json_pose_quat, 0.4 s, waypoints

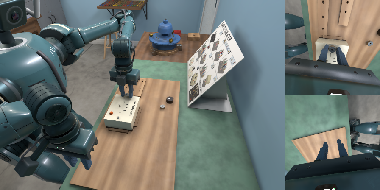R 351 -247 142, 0 0 -100, -100 2 0, 30. L 372 103 83, 0 -2 -100, 99 -11 0, 27. Base. Camera 560 -424 548, -17 74 -65, 98 20 -3
{"right": {"position": [0.351, -0.247, 0.142], "rotation": [0.002, -0.700, 0.714, 0.001], "gripper": 0.030}, "left": {"position": [0.372, 0.103, 0.083], "rotation": [0.006, 0.746, 0.666, -0.005], "gripper": 0.027}, "base": [0.000, 0.000, 0.000]}

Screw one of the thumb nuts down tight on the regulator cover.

{"right": {"position": [0.350, -0.247, 0.142]}, "left": {"position": [0.371, 0.103, 0.083], "rotation": [0.002, 0.344, 0.939, -0.006]}}
